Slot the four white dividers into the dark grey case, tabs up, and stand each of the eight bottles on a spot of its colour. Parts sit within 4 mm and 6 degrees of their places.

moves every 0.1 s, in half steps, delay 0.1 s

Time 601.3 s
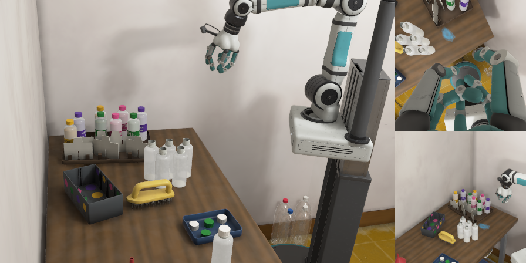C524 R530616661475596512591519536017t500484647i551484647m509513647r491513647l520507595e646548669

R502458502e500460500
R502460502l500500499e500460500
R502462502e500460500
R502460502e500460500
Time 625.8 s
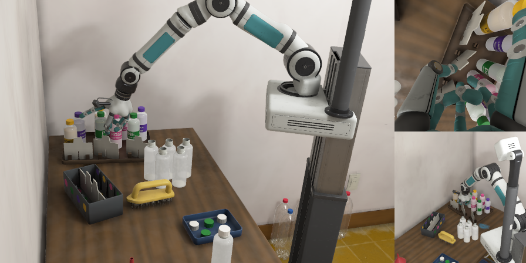C524 R431681643469594510530500595030t500478647i612464629m513519646r487519646l520507593e527553634

R504532501
R504544501500502500500
R504550503
R502544502
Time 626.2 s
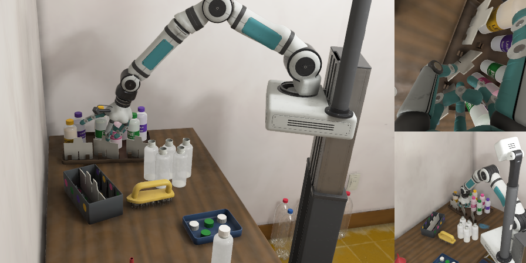C524 R432691643469595510531500595030t500478647i612464629m513519646r487519646l520507593e524559634

R502532502
R504518501
R504506501
hold
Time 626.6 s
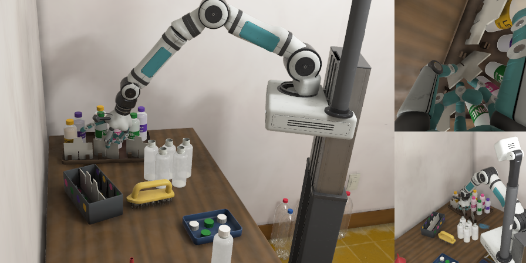C524 R432695642469595510531500595030t500478647i612464629m513519646r487519646l520507593e522562634

hold
R502498502t500509500m496494500r504494500
Rt500514498m494491497r506491497
Rt500515497m494491497r506491497
Rt500518493m493490495r507490495
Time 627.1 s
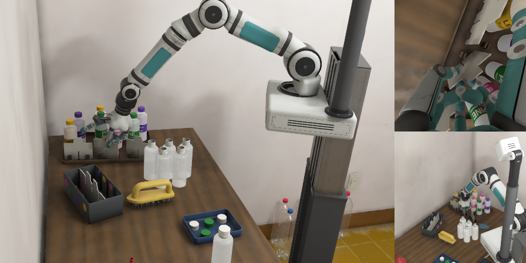C524 R432695643469595510531500595008t500492645i612464629m508511644r492511644l520507593e522562634

Rm493491495r507491495
Rt500513493m493491494r507491494
Rt500517489m493490493r507490493
Rt500523482
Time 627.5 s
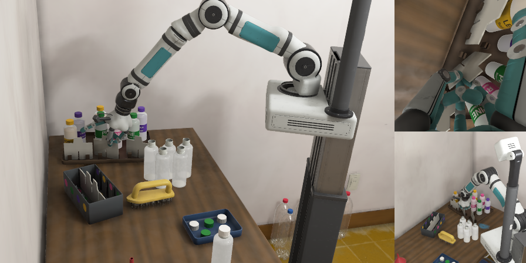C524 R432695642469595510531500595003t500495645i612464629m506509644r493509644l520507593e522562634

Rt500524480
Rt500523482
Rt500522484
hold
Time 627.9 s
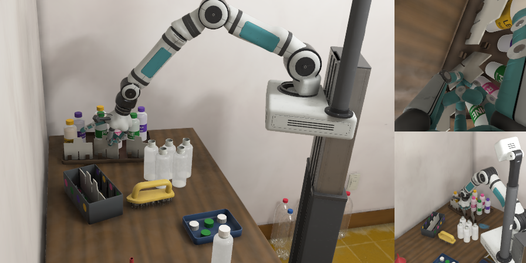C524 R432695643469595510531500595003t500498644i612464629m506511644r494511644l520507593e522562634

hold
R502490502
R502480502
R504468503
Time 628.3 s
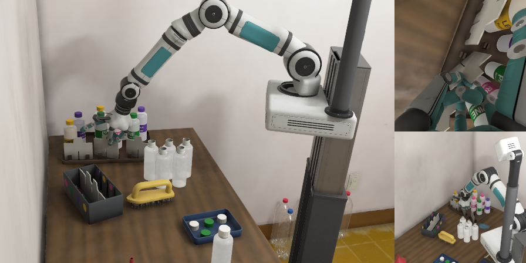C524 R431693643469595510531500595003t500498645i612464629m506511645r494511645l520507593e523561634

R504462501
R502464500
R502476502
R502488502
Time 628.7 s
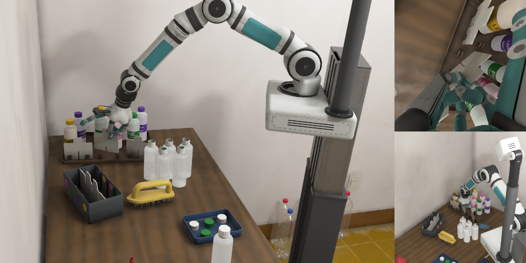C524 R431687642469594510531500595003t500498645i612464629m506511645r494511645l520507593e525557634

hold
hold
hold
R502488502
R502478502
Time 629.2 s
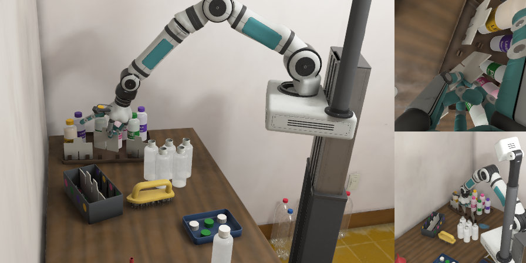C524 R431686643469595510531500595003t500498645i612464629m506511645r494511645l520507593e525556634

R504462501
R504450499500498500500
R501448490500494500500
R499452480500490500500
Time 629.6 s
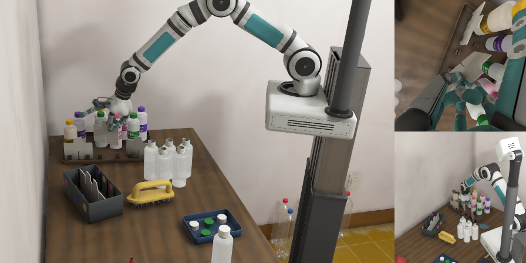C524 R432677641469595510529500596003t500498645i612464629m506511645r494511645l520507593e529551633

R500460462502484500500
R500466445500478500500
R498472429500470500500
R498478419500464500500
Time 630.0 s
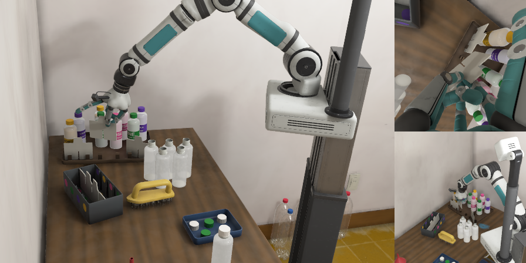C524 R430669627467594504509499600003t500498645i612464629m506511645r494511645l520507593e531547629

R498484415500462500500
R496486413500462500500
R496488413500462500500
R498488413500462500500
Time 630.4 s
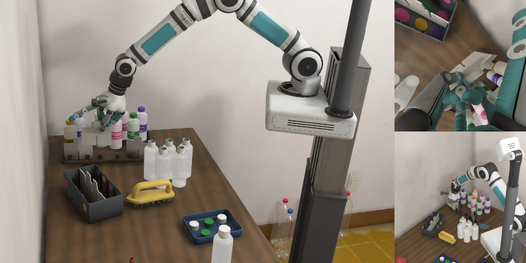C524 R429667607468595496480498598003t500498645i612464629m506511645r494511645l520507593e531547622

R498490413500462500500
R496490413500462502500
R498492419500464502500
R498494429500470500500
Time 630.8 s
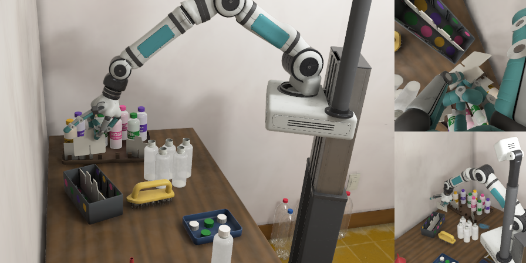C524 R428665590469594488457497590003t500498645i612464629m506511645r494511645l520507593e531550616

R500504443498476500500
R500512460498480502500
R501514478500488502500
R501512490500496500500
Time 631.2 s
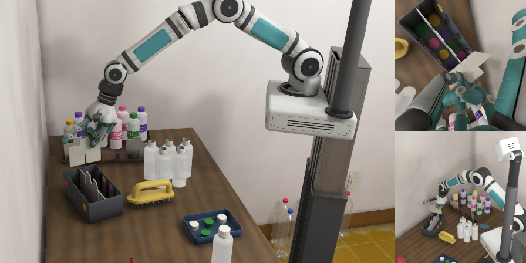C524 R427668581471594484444497583003t500498645i612464629m506511645r494511645l520507593e529553612

R502506498
hold
R504498503
hold
R502500502
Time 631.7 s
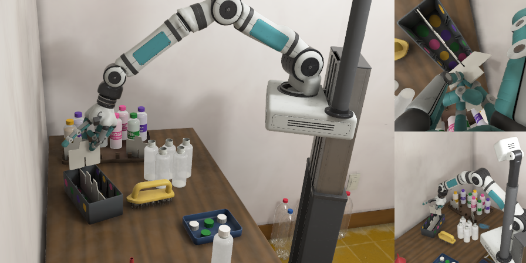C524 R427669580471594484444497583003t500498645i612464629m506511645r494511645l520507593e529554612

R502506502
R504516503
R504528501
R504534501
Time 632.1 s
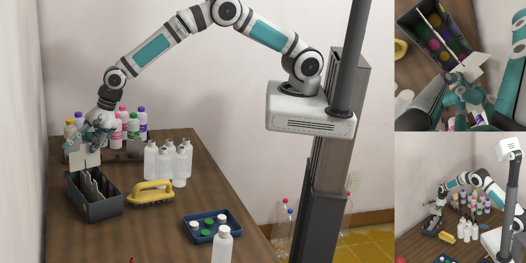C524 R427674580471594484444497583003t500498645i612464629m506511645r494511645l520507593e527557611

R502532502
R502530502
R502530502
R504534503
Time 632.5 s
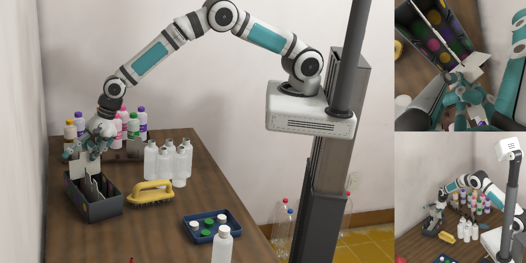C524 R427680580472594484444497583003t500498645i612464629m506512645r494511645l520507593e525561611

R504538503
R504544503
R502544502498500502500
R504542503
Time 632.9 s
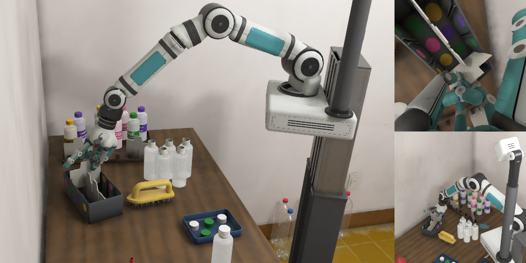C524 R427691580471594483444498583003t500498645i612464629m506512645r494511645l520507593e523567610

R504530503
R504518501
R502506500
hold
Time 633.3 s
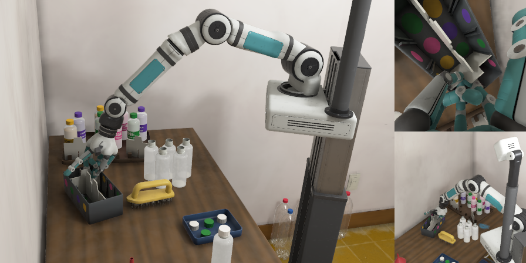C524 R427695580471594483444498583003t500498645i612464629m506512645r494511645l520507593e521570610

hold
Rt500494503m502502500r498502500
Rt500481507m503504500r497504500
Rt500485505m504504500r496504500
R504500503t500486503r496504500
Rt500487502m500499500r496502501
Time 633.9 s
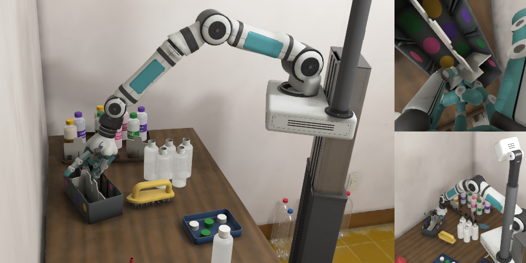C524 R427695580471594483444498583018t500484650i612464629m509515645r493514644l520507593e521570610

R503500505500500500500t500492502m498498500r495501503
Rr496498503
Rt500497501r497495501
R504500503t500498501m499499500r497494501
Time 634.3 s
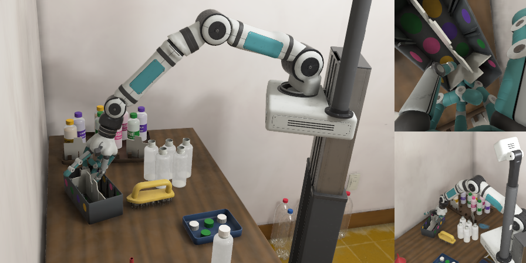C524 R427695580471594483444497583023t500474652i612464629m508514645r492514645l520507593e521570610

hold
Rr498496500
Rr498498499
R504496501r498500498
R504488503r497504499
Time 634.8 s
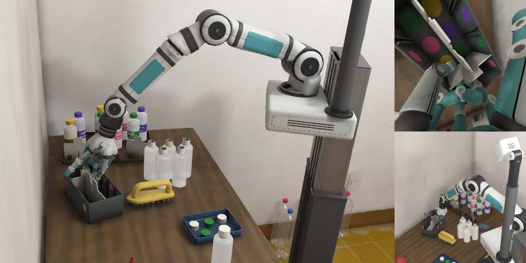C524 R427695580471594483444497583022t500472653i612464629m508513645r492511646l520507593e521570610

R501476504r498506500
R501458504r500505500
R501442504t500505498m500499501r501500501
R501436506t500508496r502497501
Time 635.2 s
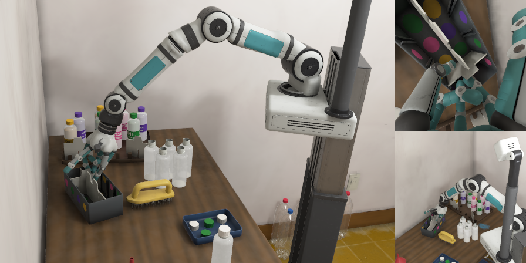C524 R427687580471594483444498583025t500473653i612464629m508513645r491516645l520507593e523565611

R498440514500502500500t500509495r502495501
R491452533500506500500t500506496m500499501r501497501
R482460554500512498500t500504498
R475466577498516498500t500502499
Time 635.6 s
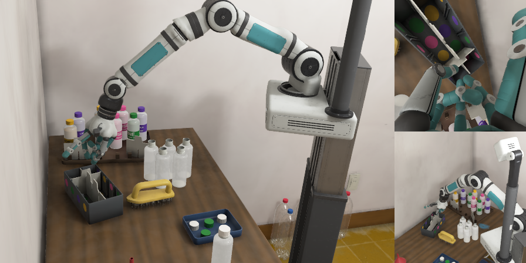C524 R425677587471594485448498585016t500482648i612464629m508512646r492512647l520507593e525559614

R468472592498518500500t500501499r500499500
R467474600500520500500
R467474600500522500500
R467474600500522500500
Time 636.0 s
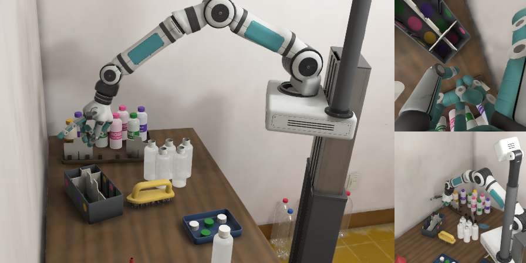C524 R418672605469594488459499591014t500484647i612464629m508512647r492512647l520507593e524559624

R465476600500520500500
R468478598500520498500
R468480594498518498500
R474488579500516500500
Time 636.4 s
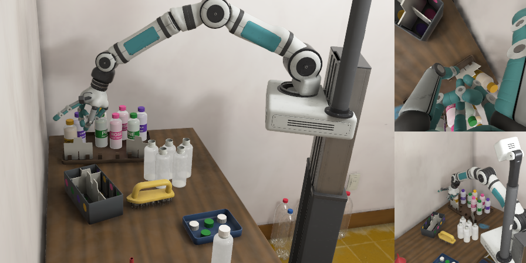C524 R411667627469595492474499596014t500484647i612464629m508512647r492511647l520507593e522563633

R481502560500512502500
R491510535500508502500
R497514518500504500500
R499508506
